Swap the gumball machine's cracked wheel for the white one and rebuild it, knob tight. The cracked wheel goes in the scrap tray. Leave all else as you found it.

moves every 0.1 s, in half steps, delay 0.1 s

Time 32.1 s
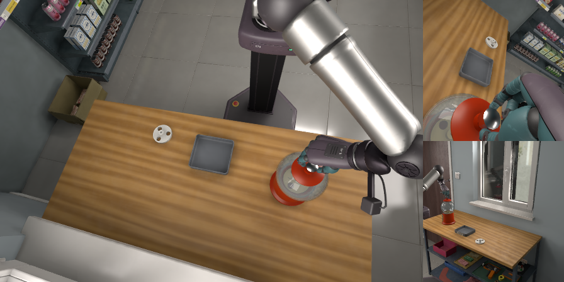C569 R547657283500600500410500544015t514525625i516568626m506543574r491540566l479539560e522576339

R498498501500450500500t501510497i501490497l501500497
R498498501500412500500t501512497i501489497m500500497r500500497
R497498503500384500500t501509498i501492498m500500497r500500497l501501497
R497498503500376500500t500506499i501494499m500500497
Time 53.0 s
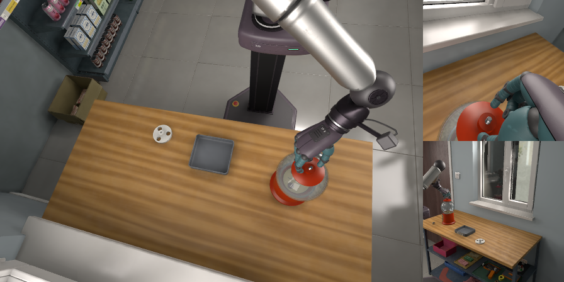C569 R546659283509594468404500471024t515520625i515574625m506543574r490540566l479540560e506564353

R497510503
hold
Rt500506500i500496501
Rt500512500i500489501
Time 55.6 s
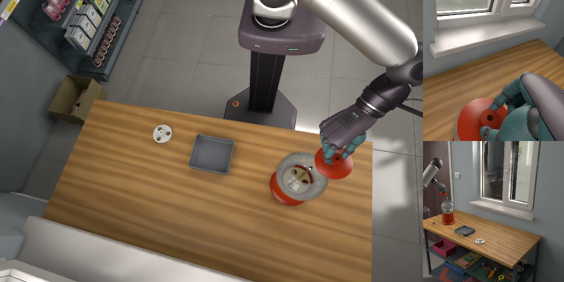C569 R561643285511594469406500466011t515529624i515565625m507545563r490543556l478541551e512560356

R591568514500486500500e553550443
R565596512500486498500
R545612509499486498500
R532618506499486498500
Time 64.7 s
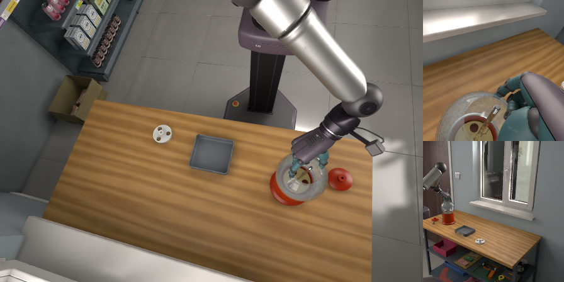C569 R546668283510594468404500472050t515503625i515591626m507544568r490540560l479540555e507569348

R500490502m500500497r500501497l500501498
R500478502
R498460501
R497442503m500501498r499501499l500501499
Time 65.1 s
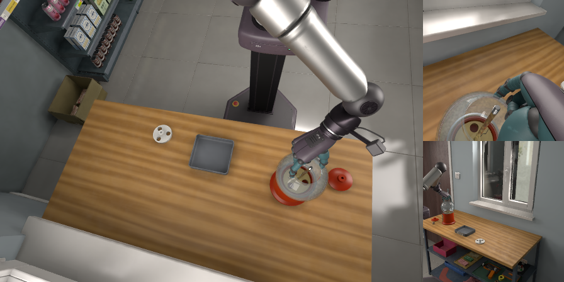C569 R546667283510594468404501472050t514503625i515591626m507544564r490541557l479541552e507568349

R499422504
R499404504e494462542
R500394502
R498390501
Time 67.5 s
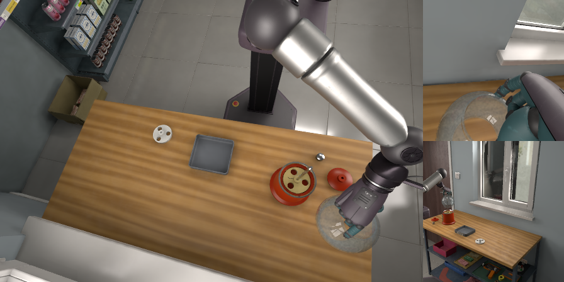C569 R572666247523595477428500431050t515503625i515591626m507545563r490543556l478542551e517585335

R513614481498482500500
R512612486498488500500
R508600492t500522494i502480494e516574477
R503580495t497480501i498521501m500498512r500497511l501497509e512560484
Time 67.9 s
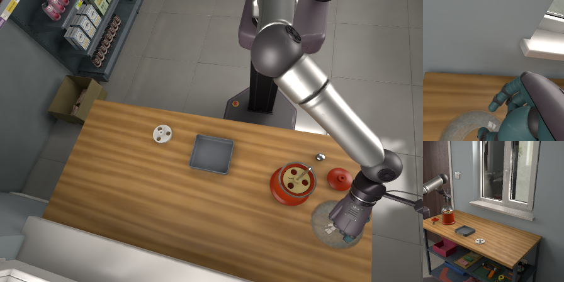C569 R575688243525595479436500423010t518529624i517564624m507545563r490543556l478542551e520599329

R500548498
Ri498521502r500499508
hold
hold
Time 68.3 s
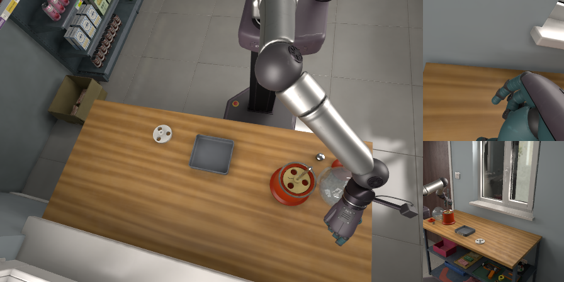C569 R576699242525595479437500423037t515511625i515583625m507543574r490540566l479539559e522606327

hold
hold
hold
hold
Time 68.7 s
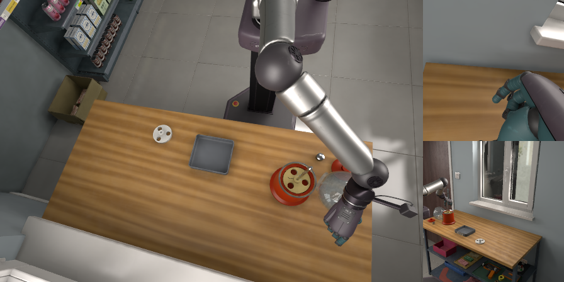C569 R576699242525594479437499423040t515509625i515584625m507543574r490540566l479539560e522606327

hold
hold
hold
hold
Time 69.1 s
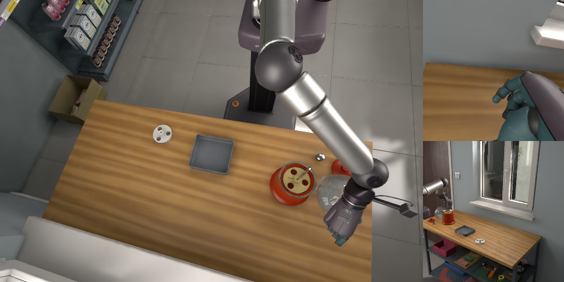C569 R576699242525594479437499423040t515509625i515584625m507543574r490540566l479539560e522606327

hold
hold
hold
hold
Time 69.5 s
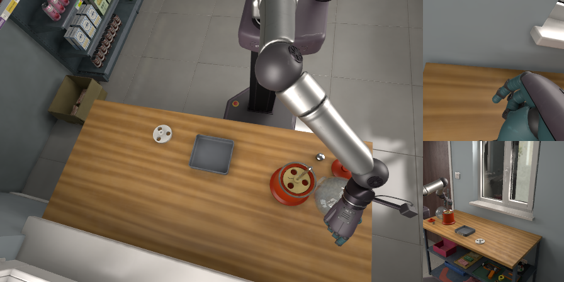C569 R576699242525594479437499423040t515509625i515584625m507543574r490540566l479539560e522606327

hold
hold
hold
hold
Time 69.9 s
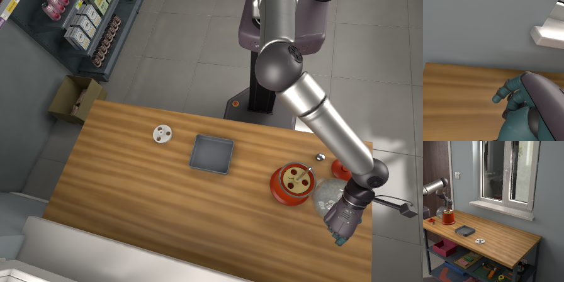C569 R576699242525594479437499423040t515509625i515584625m507543574r490540566l479539560e522606327

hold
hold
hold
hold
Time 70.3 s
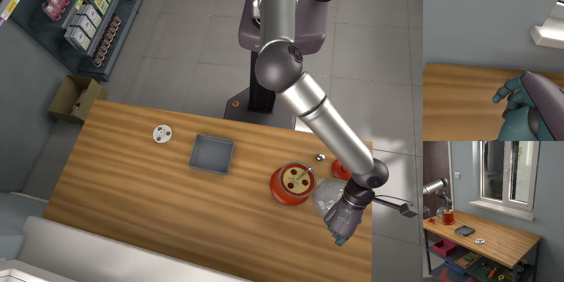C569 R576699242525594479437499423040t515509625i515584625m507543574r490540566l479539560e522606327

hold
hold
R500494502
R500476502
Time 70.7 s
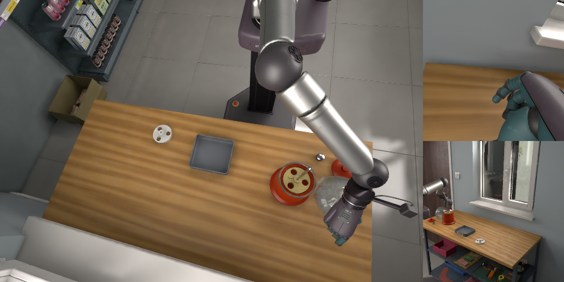C569 R576699242525594479437499423040t515509625i515584625m507543574r490540566l479539560e522606327

R498454508t500494500i500507500
R501436529503504503500t500485500i500516500
R505432555505508505500
R510452585508510508500
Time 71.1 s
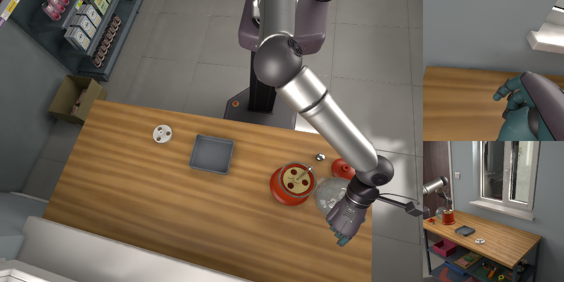C569 R576692243524595479436499423051t515502625i515593626m507543574r490540566l479539560e521602328

R512480604512512511500
R513500612514514512500
R514506609512514511500
R510512587510512509500
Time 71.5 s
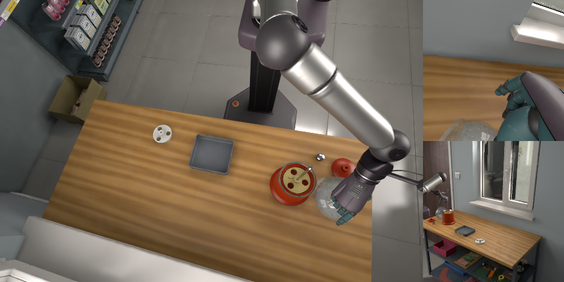C569 R578687260517597483431500428063t515494625i515600625m507543574r490540566l479539560e522592331

R506516561507508506500
R502514533e507510496
R500506516501502502500
hold
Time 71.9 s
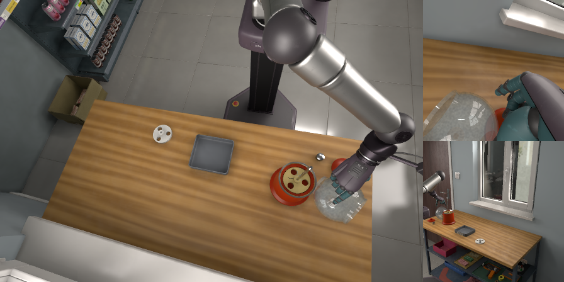C569 R580689273512598487426500432063t515494625i515600625m507543574r490540566l479539560e525590332

R500498502
hold
hold
hold
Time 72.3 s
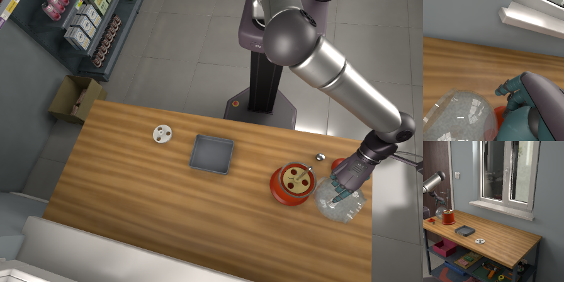C569 R580690273512598487426500433063t515494625i515600625m507543574r490540566l479539560e525591332

R495518505
R490536506
R486548505
R488546505
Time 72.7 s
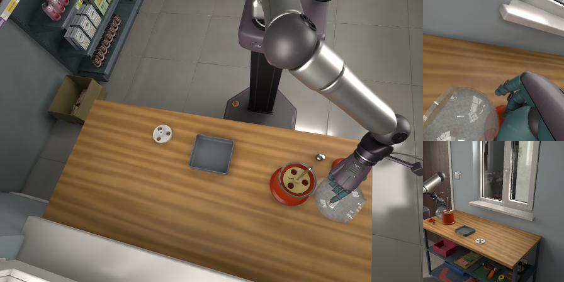C569 R579694273512598487426500433063t515494625i515600625m507543574r490540566l479539560e525593331

R491538504500500498500
R497530503
R498518501
hold
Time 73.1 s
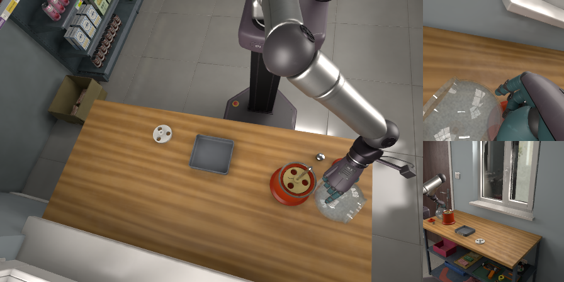C569 R578701273512598488426501432063t515494625i515600625m507543574r490540566l479539560e525597329

hold
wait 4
R500500502500500502500
hold
R500502502
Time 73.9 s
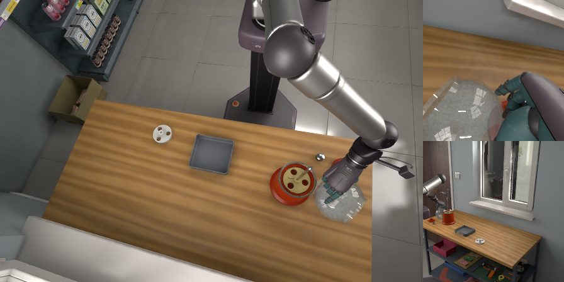C569 R578702273512599487426500432063t515494625i515600625m507543574r490540566l479539560e526598329

R498504501t500501500i500499500
R500504502t500507502i500493502m500500498r500500498l500500499
R502504500500502500500m500500497r500500497l500501498
R505504497500504500500t500508501m500500497r500500497l501500497
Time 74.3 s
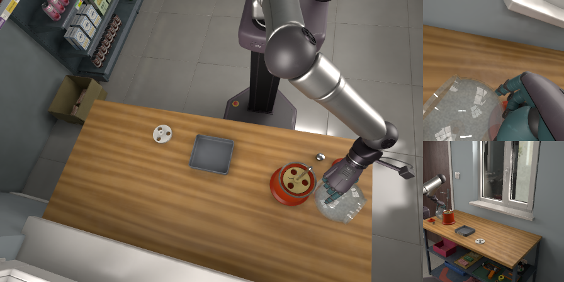C569 R578702273511599487426500433062t515495625i515600626m507543573r490540565l478539559e526598329

R510502492500508500500i500493501m500500497r500500497l501501498
R513500489498510500500t501507501r500501498
R518498486499512498500t503508501
R518498486500514498500t503509502i501496501
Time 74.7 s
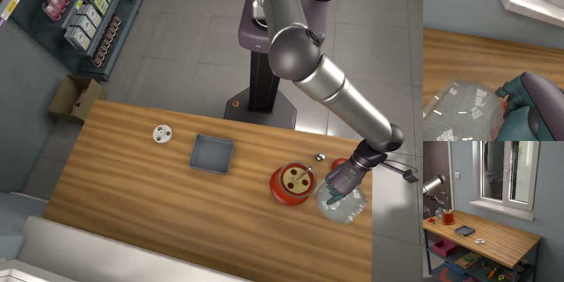C569 R580702271511598486423499436062t513494624i514597626m507543570r490541562l479540556e529599329

R518500484500516498500
R521500481500516498500t501510502l500500499
R520500478499518498500i500497501
R520500476499518498500m500501499
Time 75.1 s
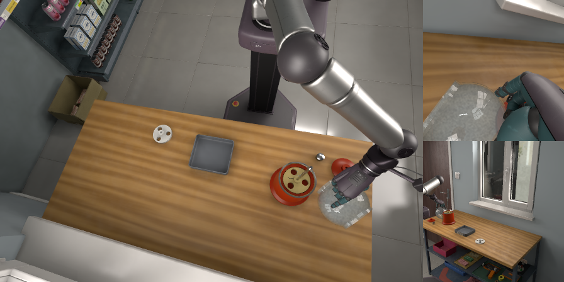C569 R583701268510598485417500444062t515493624i515597626m507543570r490541562l479540556e533602328

R518502476498520500500
R517502473500520500500t501509502i500495501
R515500473500520500500
R513498472498518500500
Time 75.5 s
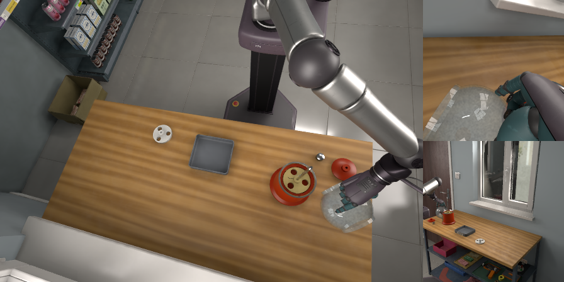C569 R587700262508598483411500455062t515495625i515599626m507544569r490541562l479540556e540607327

R513498474498518500500
R511498474498518500500t500506501r500500499
R511498474498518500500m500500499l500500499
R508500475498516500500
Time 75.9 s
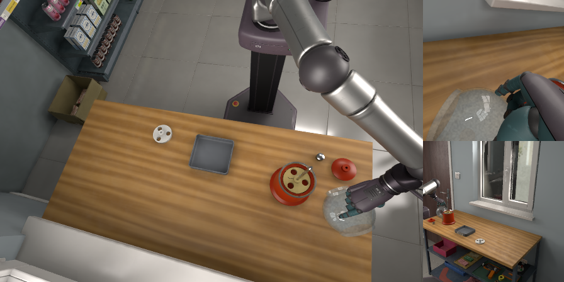C569 R589700257507598482406500465061t515495625i515599626m507544569r490541561l479540555e546612327

R506500477498516500500m500500499r500501499
R505500479498514500500m500500499r500501498l500500499
R502500482498512500500t500507501m500500498l500501499
R501502486498510500500l500501498
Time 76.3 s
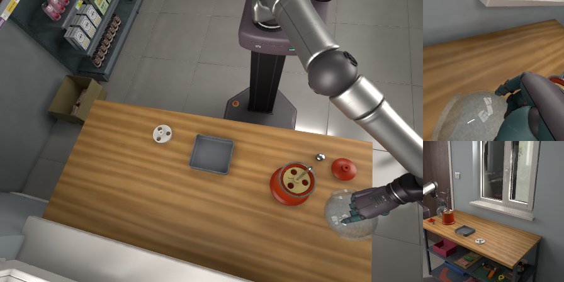C569 R590700252505598480403500474061t515495625i515599626m507544567r490542559l478540554e553617328

R500500490t499506501m500500498r500500499
R501500496500504500500t499504501i500496501m500500499
Rt499503501i500497501m500500501l501500501
Rt500502501i500498501m500500502r500500502l501499502
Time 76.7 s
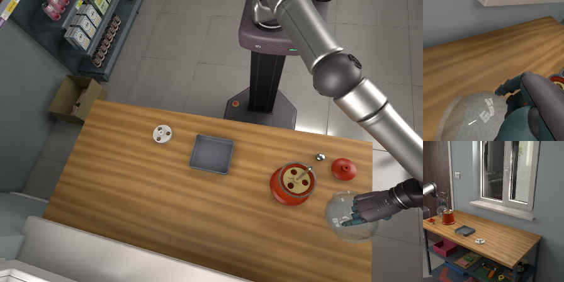C569 R591700250504598480402500478062t515495625i515599626m507544565r490542558l478541553e557621329

Rt500506501i500494502
Rt500507501m500500502
R499496504l500500501
R499490504r500499501
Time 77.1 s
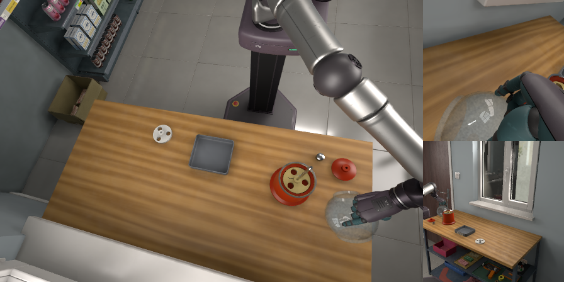C569 R591700250504598480402500479061t515496625i515599626m507544568r490542560l479540555e557621329

R497486514498500500500i500494501
R493484527496500499500
R489488545494502499500r500500499
R486494556494502499500i500497501m500500498r500501498l500500499
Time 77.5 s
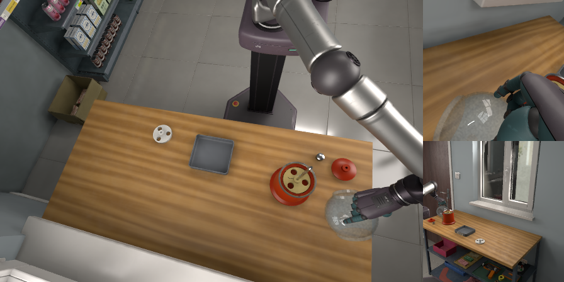C569 R590699253505598479402500479055t515500626i515595626m507544568r490541561l479540555e554618329

R485504562494502499500t500501500i500499500l500500498
R485514560492502498500t500497500i500502500m500500499l500500499
R487524554492502498500t500495499i500504499m500500501r500500501
R490532547494502499500t500498499m500500502l501500501
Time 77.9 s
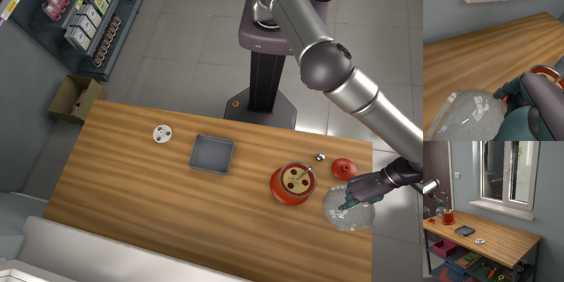C569 R588699263505596473402500480056t515498626i515594627m507544567r490542559l478540554e547610328

R493538537t499505500i499498500
R495544528498502500500i499496501m500500499r499500499
R495552521t499505501i499497500l500500499
R496562517500502500500t499504501i499499500
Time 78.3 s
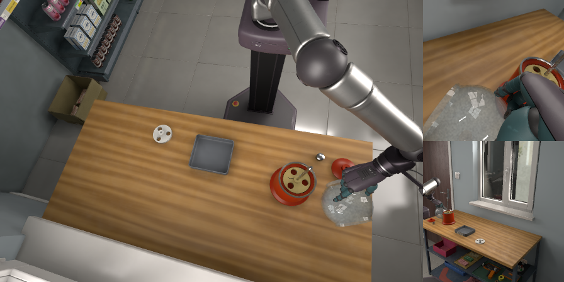C569 R587701269506595469402500481060t516495624i516597626m507544568r490541560l479540555e544608327

R495564513t499503501m500500501r500500501l500500501
Rt499503501i499499500
Rm500500502r500500502
Rt499506501i500497501m500500502r500499502l501500502
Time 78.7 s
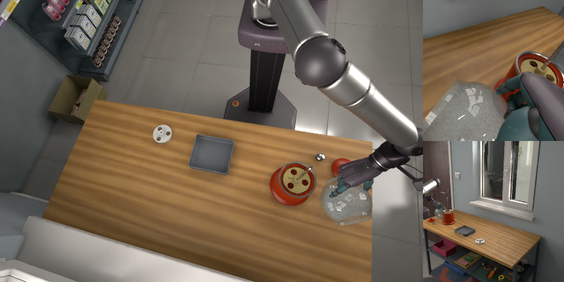C569 R586703272506594467402500481067t516490623i515601625m507544568r490541561l478540555e544609327

R499548494504500501500m500499503r500499502
Rt500506502
Ri500493502r500500501l500499501
R499528498t501514503i501486504
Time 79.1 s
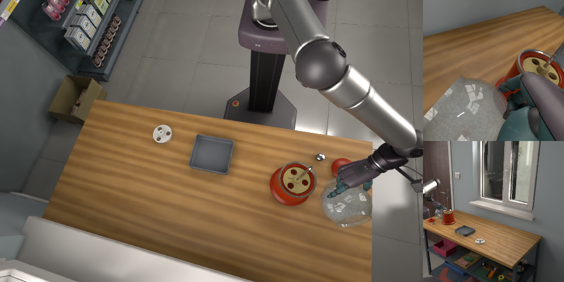C569 R587705272506595468402499481072t514488623i515606624m507543571r490540563l479540557e544610327

R497520497
R496512499m500501499r500500499l500500499
R496504499
R496500501i500487503
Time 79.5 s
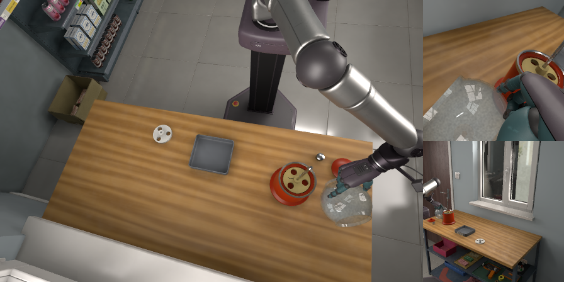C569 R586705272505595468402499481070t515489623i515605624m507544571r490540563l478539557e544609327

hold
Rt500513503m500500499
Rr500501499l501501499
Ri500489503m500500499
Rm500500498r500501498l501501498
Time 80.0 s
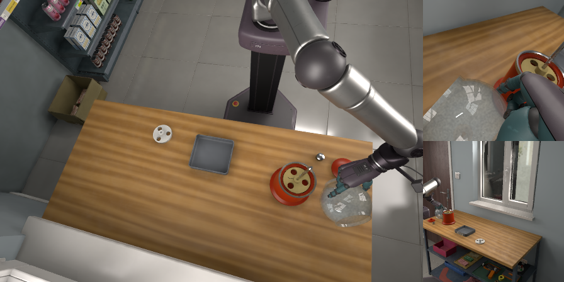C569 R586704272506595469402500481069t515489623i515603624m507544569r490541562l479540556e543608327

R500498502m500500497r500501497
Rm500500497l500500498
Rr500501498l500500498
Rm500500498
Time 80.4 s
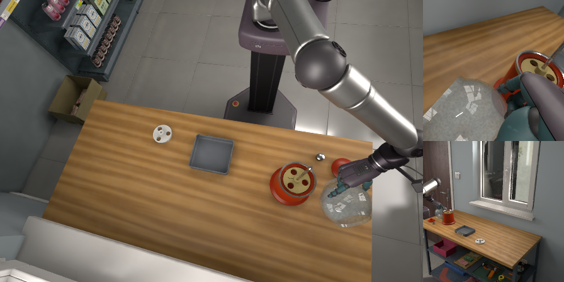C569 R586704272506595469402500481068t515490624i515604624m507544566r490542559l479540553e543608327

Rt500507502i500493502m500500499
R498502501t500501500i500499500m500500501r500500501l500500501
R500504502t500498500i500502500
Rt500497499
hold
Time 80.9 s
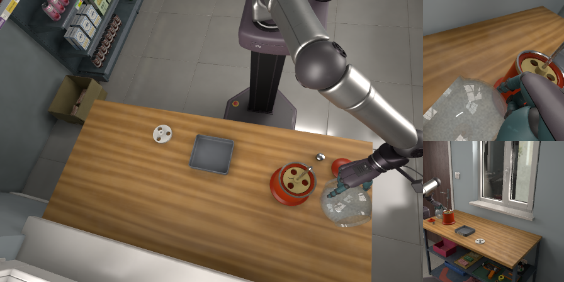C569 R586705272506595469402500481072t515488623i515606624m507544566r490542559l478540554e543608327

hold
hold
hold
hold
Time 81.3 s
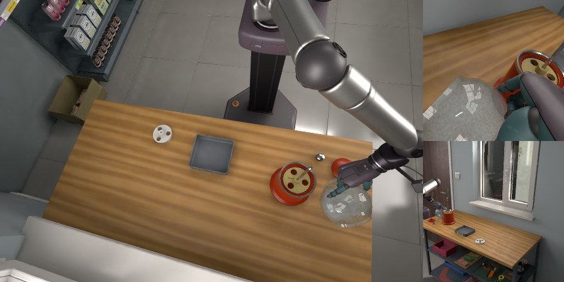C569 R586705272505595469402499481073t515486622i515606624m507544566r490542559l478541554e544608327

hold
hold
hold
hold
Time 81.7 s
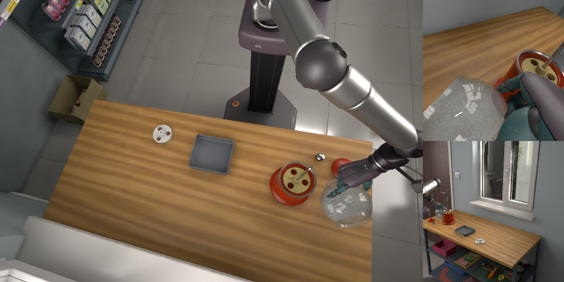C569 R586705272505595469402499481073t515486622i515605624m507544566r490542559l478541554e544609327

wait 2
Ri500501499
hold
Ri499502499
hold
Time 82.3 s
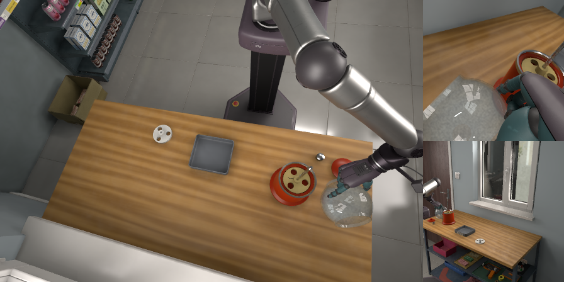C569 R586705272505595469402499481073t515486622i515604624m507544566r490542559l478541554e544609327

hold
Ri500503499
hold
Ri500503499
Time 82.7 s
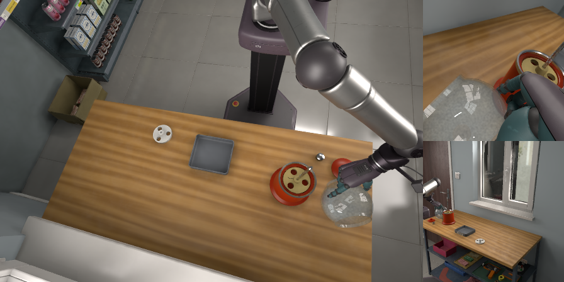C569 R586705272505595469402500481073t515486622i515605624m507544566r490542559l478541554e544609327

R498498501i501500500
Ri500499500
hold
hold
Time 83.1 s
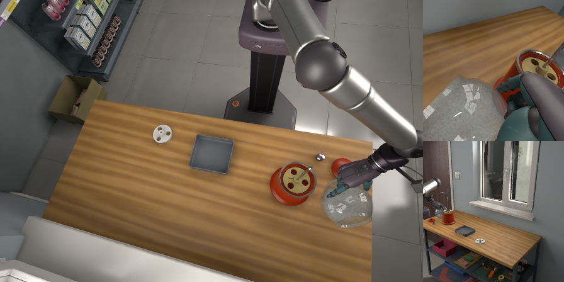C569 R586705272506595469402500481074t515486622i515606623m507544566r490542559l478541554e544609327

hold
hold
hold
hold
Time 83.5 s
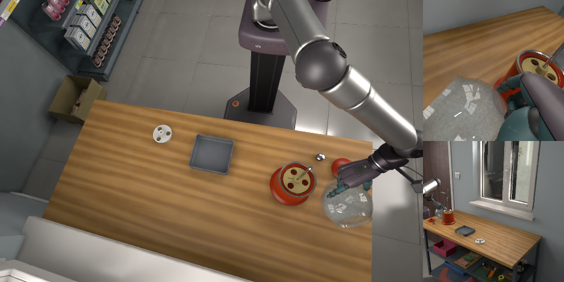C569 R586705272506595469402500481074t515486622i515606623m507544566r490542559l478541554e544609327

R497496503
R497494505
R499492506
R498488510
